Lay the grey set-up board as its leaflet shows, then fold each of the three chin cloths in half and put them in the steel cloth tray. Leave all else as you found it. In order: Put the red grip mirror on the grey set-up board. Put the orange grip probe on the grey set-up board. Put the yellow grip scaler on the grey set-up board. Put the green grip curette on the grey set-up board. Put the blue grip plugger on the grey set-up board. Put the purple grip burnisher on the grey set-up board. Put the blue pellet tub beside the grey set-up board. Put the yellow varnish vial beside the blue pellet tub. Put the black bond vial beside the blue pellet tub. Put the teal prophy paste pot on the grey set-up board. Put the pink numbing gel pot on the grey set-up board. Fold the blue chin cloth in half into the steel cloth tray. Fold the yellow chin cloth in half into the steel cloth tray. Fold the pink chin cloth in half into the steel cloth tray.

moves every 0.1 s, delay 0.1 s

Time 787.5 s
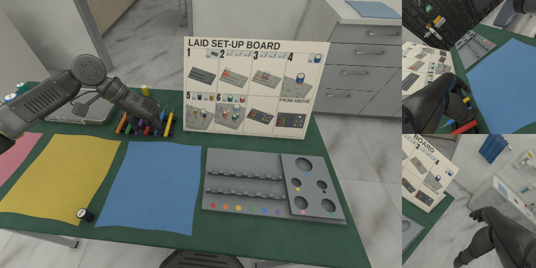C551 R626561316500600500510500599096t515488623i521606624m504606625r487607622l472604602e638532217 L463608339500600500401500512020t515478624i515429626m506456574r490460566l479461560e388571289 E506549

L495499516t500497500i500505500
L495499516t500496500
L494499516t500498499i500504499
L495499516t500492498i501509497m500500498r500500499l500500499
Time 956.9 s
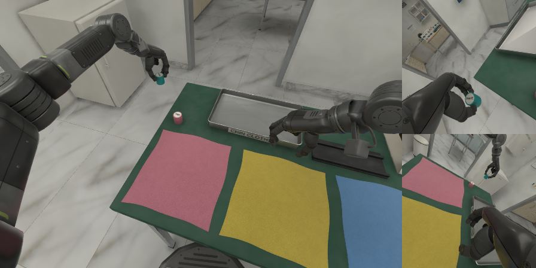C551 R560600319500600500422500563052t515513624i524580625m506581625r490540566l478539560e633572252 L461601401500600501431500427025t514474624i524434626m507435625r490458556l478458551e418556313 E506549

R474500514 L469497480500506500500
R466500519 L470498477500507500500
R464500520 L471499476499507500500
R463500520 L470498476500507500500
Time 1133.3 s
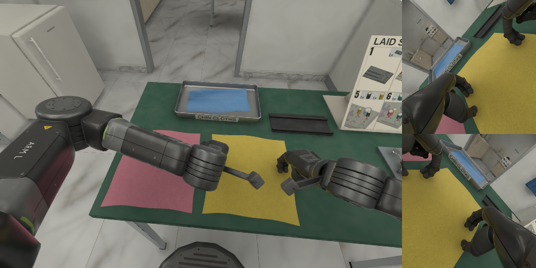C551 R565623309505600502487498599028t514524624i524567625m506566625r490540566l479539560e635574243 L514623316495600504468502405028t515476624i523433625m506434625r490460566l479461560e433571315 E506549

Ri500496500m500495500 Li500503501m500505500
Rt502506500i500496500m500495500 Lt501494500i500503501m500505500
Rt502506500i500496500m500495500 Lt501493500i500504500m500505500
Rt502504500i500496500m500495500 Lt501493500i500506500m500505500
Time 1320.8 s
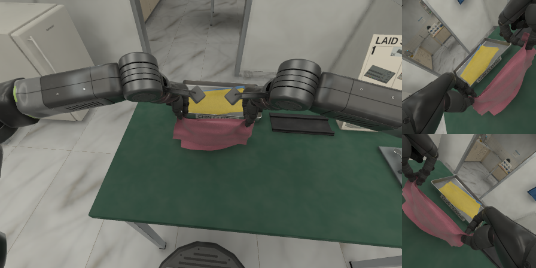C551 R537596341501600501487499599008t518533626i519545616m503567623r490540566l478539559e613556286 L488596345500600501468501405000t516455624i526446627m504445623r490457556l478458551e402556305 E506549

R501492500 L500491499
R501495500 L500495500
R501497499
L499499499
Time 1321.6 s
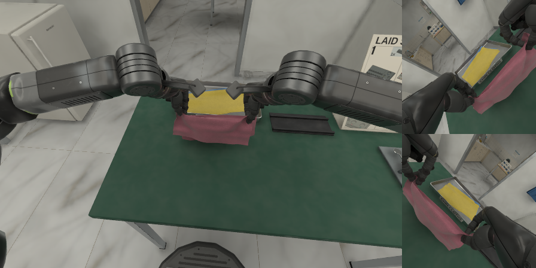C551 R537593341501600501487499599008t518533626i519545616m503567623r490540566l478539559e614554286 L488593345500600501468501405000t516455624i527446627m504445623r490457556l478458551e403555305 E506549

hold
hold
hold
hold
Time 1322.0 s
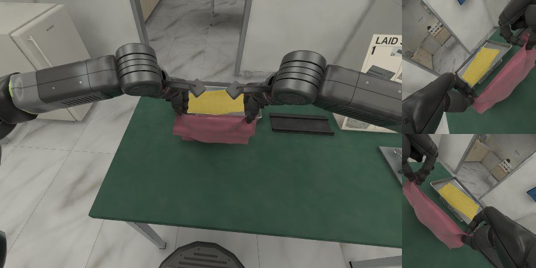C551 R537593341501600501487499599008t518533626i519545616m503567623r490540566l478539559e614554286 L488593345500600501468501405000t516455624i527446627m504445623r490457556l478458551e403555305 E506549

hold
hold
hold
hold
hold
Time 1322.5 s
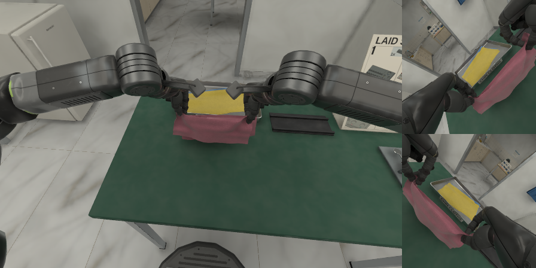C551 R537593341501600501487499599008t518533626i519545616m503567623r490540566l478539559e614554286 L488593345500600501468501405000t516455624i527446627m504445623r490457556l478458551e403555305 E506549

hold
hold
R501500501 L500500501
R501500503 L501501503
R502502507500499500500 L501503506e501498501
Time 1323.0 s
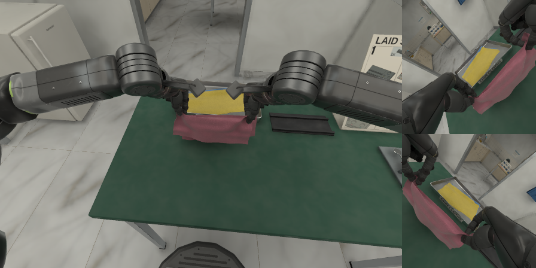C551 R537593341501600501487499599008t518533626i519545616m503567623r490540566l478539559e614554286 L488593345500600501468501405000t516455624i527446627m504445623r490457556l478458551e403555305 E506549

R503503510501498500500 L502504508501500500500
R504504512501498500500 L502504510
R504504512501498500500 L503504511
R503504513501497500500 L503504511501499500500
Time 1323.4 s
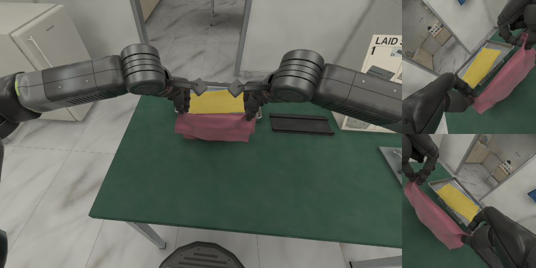C551 R538595345501600502485498599008t518533626i519545616m503567623r490540566l478539559e613555286 L489594348500600502468502405000t516455624i527446627m504445623r490457556l478458551e404555306 E506549

R503504513501497500500 L502505511
R503504512501498500500 L502505511
R503504512501498500500 L502505511
R502504513 L502504511501500500500
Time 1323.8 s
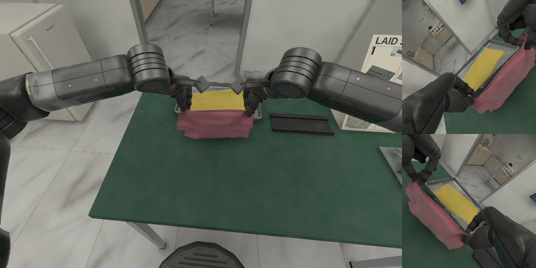C551 R539597350501600503482498598008t518533626i519545616m503567623r490540566l478539559e613556287 L490596353500600503469502405000t516455624i527446627m504445623r490457556l478458551e406556307 E506549

R503504513501500500500e496500503 L501504512502500500500
R502504513502500500500e496500503 L501504512
R502503512e496501503 L501504511502500500500
R502504513502500500500e496502503 L501504511
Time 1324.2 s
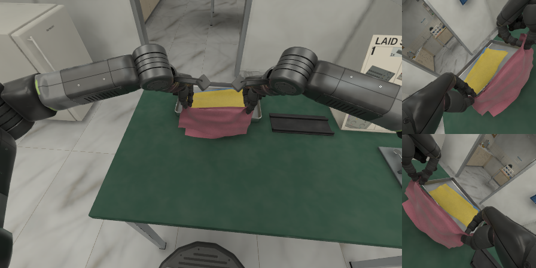C551 R540599356501600504481496598008t518533626i519545616m503567623r490540566l478539559e612557288 L491598359500600504469504405000t516455624i527446627m504445623r490457556l478458551e408557308 E506549

R502503513 L501504511502500500500
R502503513502500500500 L501504512
R502503513 L500504512502500500500
R502503513502500499500 L500503512
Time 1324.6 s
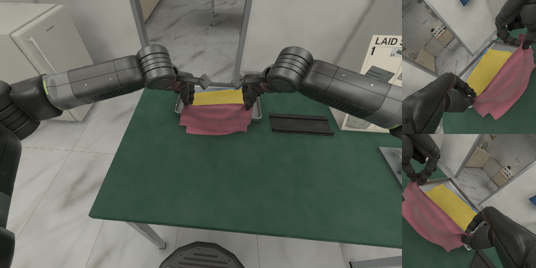C551 R540600362501600506480494598008t518533626i519545616m503567623r490540566l478539559e610558289 L491600364500600506469506405000t516455624i527446627m504445623r490457556l478458551e410558309 E506549

R501503512 L501503511502500499500
R502503512502500500500 L501503511
R502503513 L501503512502500500500
R502503513502500500500 L501503512
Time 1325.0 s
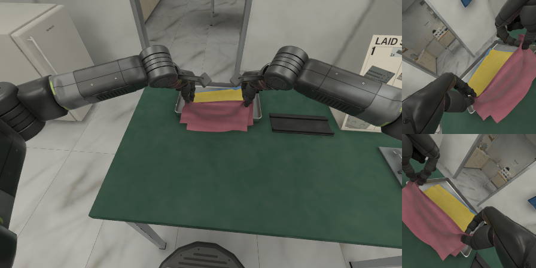C551 R541602367501600508480492598008t518533626i519545616m503567623r490540566l478539559e608559290 L492602369501600508469508405000t516455624i527446627m504445623r490457556l478458551e411559309 E506549

R502503513 L501503512502500500500
R502503513 L501503511
R502503513502500500500 L500503511
R502503513 L500504512501500500500
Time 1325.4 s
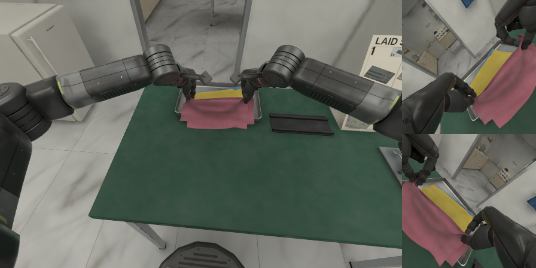C551 R542603373501600509480491598008t518533626i519545616m503567623r490540566l478539559e605560292 L492603374501599510469510405000t516455624i527446627m504445623r490457556l478458551e413560310 E506549

R502504513 L501504512502500500500e506500503
R502504513 L501504511
R502505512501500500500 L501504511
R502504512 L500506511501500500500
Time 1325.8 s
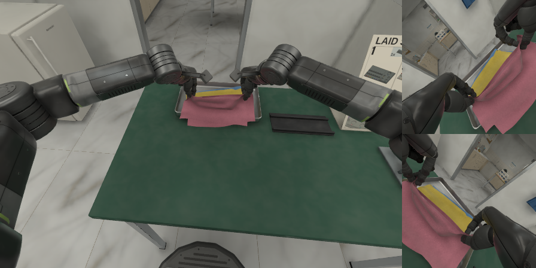C552 R542605379501599511480490598008t518533626i519545616m503567623r490540566l478539559e603561293 L493605379501599511469511405000t516455624i527446627m504445623r490457556l478458551e416560311 E506549

R502505512501500500500 L500506511
R501505512 L500505511
R502505511502500499500 L500505511501500500500
R502504510e493499504 L500505509
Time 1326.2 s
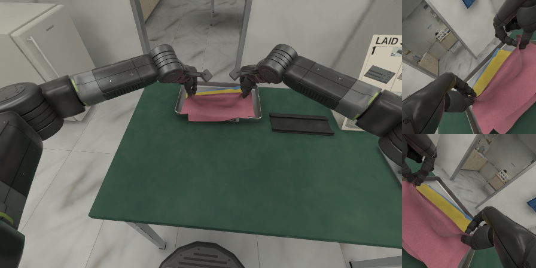C552 R542607384501599512480489597008t518533626i519545616m503567623r490540566l478539559e599562295 L493607384501599512469512405000t516455624i527446627m504445623r490457556l478458551e418562312 E506549

R502504509501500500500 L500504507
R501502506 L500503505501500500500
R501502503 L500502503
hold
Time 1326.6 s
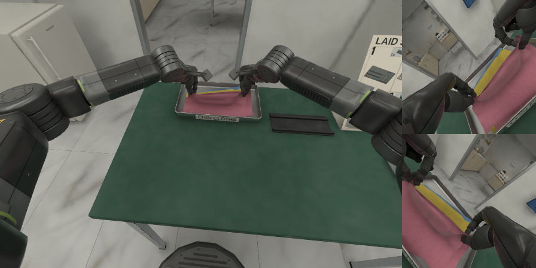C551 R543609388501599513480488597008t518533626i519545616m503567623r490540566l478539559e597562296 L494609387501599513470513406000t516455624i527446627m504445623r490457556l478458551e420563312 E506549

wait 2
L499500499
L499500500
R501500500 L499501501
R501501502 L500502502
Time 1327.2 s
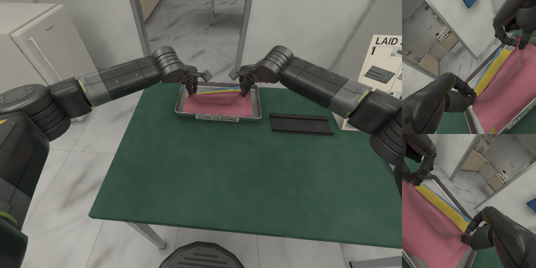C551 R543609389501599513480488597008t518533626i519545616m503567623r490540566l478539559e597562297 L494609388501599513470513406000t516455624i527446627m504445623r490457556l478458551e420563312 E506549

R500503503 L499503503
R499504505499500500500 L499504505
R500504505 L499504506499500501500
R500504505 L498505506
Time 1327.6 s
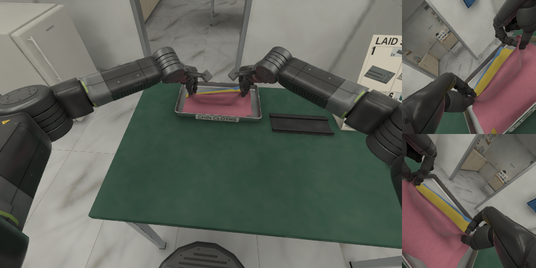C551 R543611390502599512480488597008t518533626i519545616m503567623r490540566l478539559e595563297 L494611390501599513470513406000t516455624i527446627m504445623r490457556l478458551e422564313 E506549

R500504505499500500500 L499505505499500500500
R500504505 L499505505499500500500
R500504505498500500500 L499504506499500500500
R500505504 L499504505498500500500
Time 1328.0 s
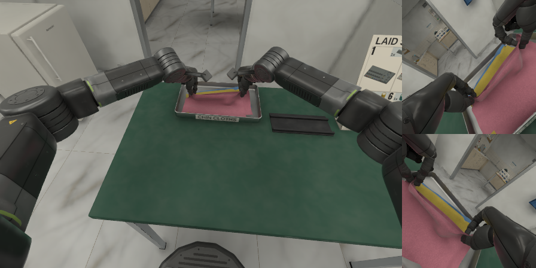C552 R543613393502599511480490598008t518533626i519545616m503567623r490540566l478539559e592563299 L493613392501599511470511405000t516455624i527446627m504445623r490457556l478458551e424564313 E506549

R500504504499500501500 L499504504
R500503503499500500500 L499503503499500501500
R500501501499500500500 L499502502
hold
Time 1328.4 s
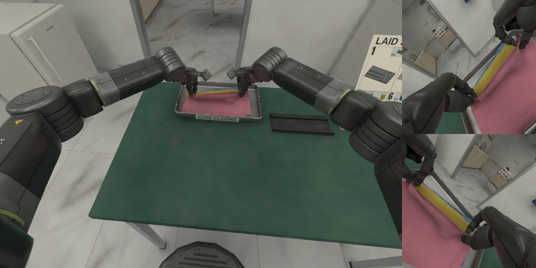C552 R543615395501600509480492598008t518533626i519545616m503567623r490540566l478539559e589564300 L493616394501600509470508405000t516455624i527446627m504445623r490457556l478458551e426565314 E506549

R501499499 L499499499500500500500
hold
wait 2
Rt497492498i505525510m503500502 Lt503471484i493518492m501509496
Rt496491498i508530511 Lt501488493i496504497m501501499r500500503l500501501
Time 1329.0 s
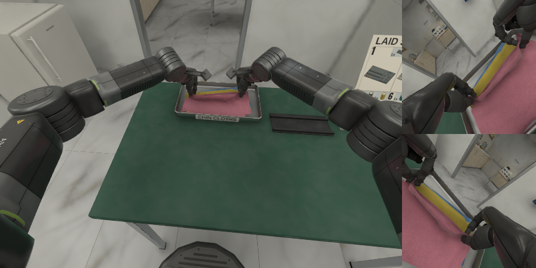C552 R542616395501600508480492598008t518533626i519546616m503567623r490540566l478539559e588564300 L493616395500600508470508405000t516455624i526446627m504445623r490457556l478458551e427565314 E506549

Rt497490498i509529508 Lt500509499i498493499m501493502r501504506l501501504
Rt499497500i503505501 Lt500516501i499488500m501490503r500503508l501502505
Ri498494499 Lt500519502i499489499m501491502l500501503
Lt500511501i499494499m501496501r500499503l500500502
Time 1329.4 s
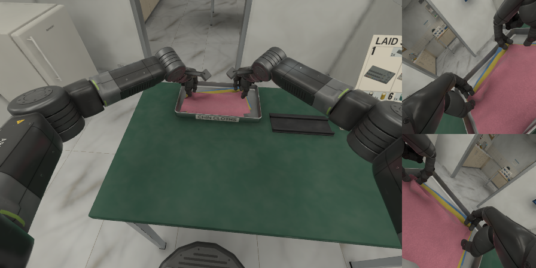C552 R543616395501600508480492598030t514525624i526573626m506567625r490540566l478539559e589564300 L493616395500600508470508405014t515466624i524437626m506436625r490460563l479460556e427565314 E506549

Rt501501500 Lt500503500i500499499r500500502l500500502
Li500501500
hold
Ll500500501
hold
hold
Ll501501501
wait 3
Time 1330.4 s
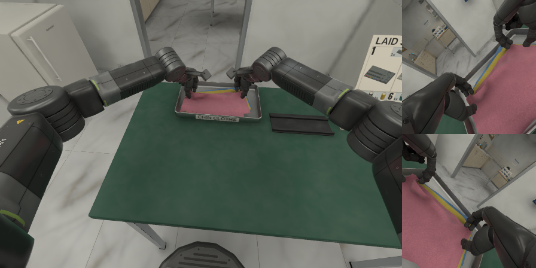C552 R543616395501600508480492598027t515526624i524568626m506567625r490540566l478539559e589564300 L493616395500600508470508405023t515472624i524435625m507434626r490460566l479461559e427565314 E506549

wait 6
R500496499t500504500i500494500m500495500 L500498499
R500493498 L500497499
R500489496t500504500i500494500m500495500 L500494499
R501488494500499500500t500504500i500494500m500495500 L500493499
R501489491499495498500t500504500i500494500m500495500 L500492499
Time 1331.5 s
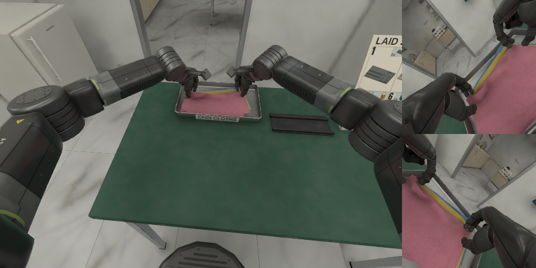C552 R543614394501600508480492598017t515530624i524562626m506562625r490540566l478539559e589563300 L493615395500600508470508405023t515472624i524435625m507434626r490460566l479461559e427565314 E506549

R501492488498490496500t500504500m500495500 L500492499
R501496486498487496500t500504500 L501492500
R502498484498486496500t500504500 L501492500
R502500482498486495500t500504499i499497499m500497499r500500499 L501492501
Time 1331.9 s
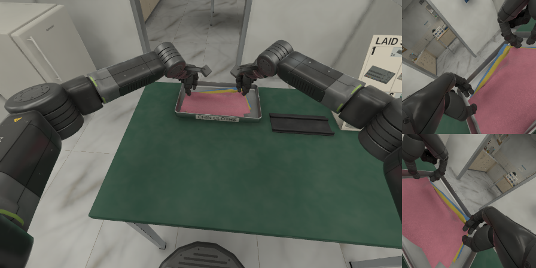C552 R543611390505600507468495595007t515535624i524556626m506556625r490540566l478539559e593562298 L493612395500600508470508405023t515472624i524435625m507434626r490460566l479461559e427563314 E506549

R502501482497486495500t499501500i500500499m500499500r500501500 L501492501
R502501481497486495500t499501500m500501500r500500501e508496496 L500492501e502494502
R502501482497486495500i500501500m500501500r500500501 L500492500
R501502482498486495500 L500492501
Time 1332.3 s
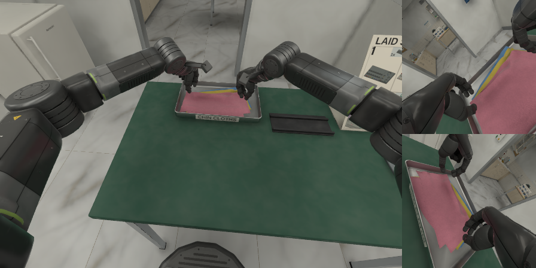C552 R544612383511599505450501587003t515537624i524555625m506555625r490540566l478539559e597561296 L493610396500600508469508405023t515472624i524435625m507434626r490460566l479461559e427562315 E506549

R501505482498487495500 L500494501
R501507483498492497500 L501493502
R501507484499496499500 L501493502
R500508486 L501494502
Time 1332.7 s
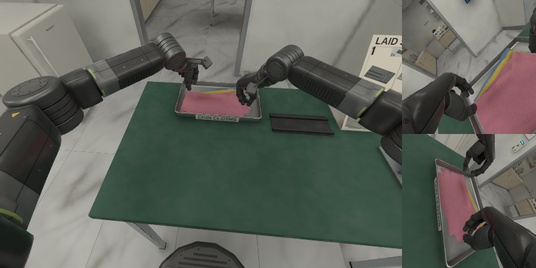C551 R545614376516599504436507577003t515538624i524555625m506556625r490540567l478539559e601561294 L494607397500600508470508405023t515472624i524435625m507434626r490460566l479461559e428560315 E506549

R499508489 L500495502
R499506493 L500496501
R499503495 L500497500
hold
